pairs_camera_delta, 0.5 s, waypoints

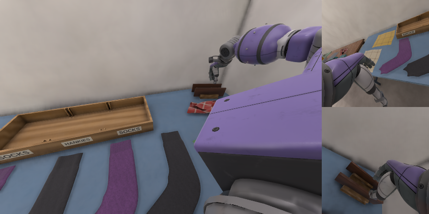R 323 -166 660, 18 78 61, 2 -62 79, 36, tips 15 23 124, 21 73 125, 4 75 125, -12 74 122. L -460 312 -104, 0 79 62, 82 35 -45, 96, tips 15 12 123, 21 -106 124, 4 -106 125, -13 -107 122. Base. Head -55 38. Camera 396, 0 -79 -62

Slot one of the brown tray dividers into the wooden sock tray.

R: position x=-4 y=+48 z=+29 rotation rx=-0.3 ry=-1.7 rz=-0.8 grip=-15 thumb thumb_x=+0 thumb_y=+6 thumb_z=-1 index index_x=+0 index_y=-6 index_z=+0 middle middle_x=+0 middle_y=-5 middle_z=+0 ring ring_x=+0 ring_y=-3 ring_z=+0 | L: position x=+0 y=+0 z=+0 | base forward=+0 left=+0 turn_left=+0.0
